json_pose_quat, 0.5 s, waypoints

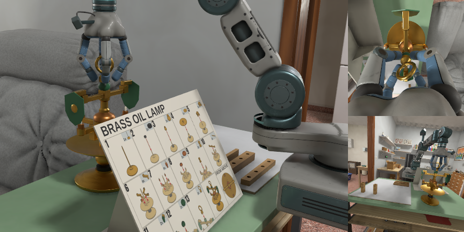R 622 225 294, 0 0 -100, 72 -70 0, 35, tips 0 -27 157, 27 0 158, 0 27 157, -27 0 157. Base. Camera -136 1074 498, 52 -81 -26, -84 -55 4
{"arm": {"position": [0.622, 0.225, 0.294], "rotation": [0.001, 0.921, 0.389, -0.002], "gripper": 0.035, "thumb": [0.000, -0.027, 0.157], "index": [0.027, 0.000, 0.158], "middle": [0.000, 0.027, 0.157], "ring": [-0.027, 0.000, 0.157]}, "base": [0.000, 0.000, 0.000]}

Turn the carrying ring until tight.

{"arm": {"position": [0.622, 0.225, 0.293], "rotation": [0.000, 0.573, 0.820, -0.001], "index": [0.026, 0.000, 0.158], "ring": [-0.027, 0.000, 0.158]}}
